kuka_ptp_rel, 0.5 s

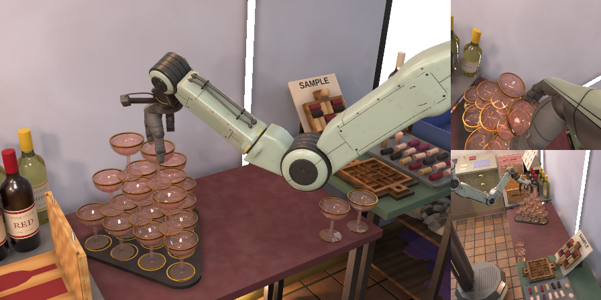R joints -39 37 85 -29 -97 44, 659 354 1079, 0 0 -100, 97 -26 0, 84, tips 20 4 149, 30 108 150, 9 108 150, -13 52 68. Torso joints 748. Base. Camera -396 780 1638, 77 -46 -45, -50 -86 2

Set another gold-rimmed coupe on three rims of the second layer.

PTP_REL {A1 0.14, A2 0.52, A3 1.10, A4 -0.04, A5 -1.35, A6 -0.90}
GRIP(86.9)
SET_index({index_x 1.0, index_y 0.3, index_z 0.0})
SET_ring({ring_x 0.1, ring_y -3.8, ring_z 10.9})
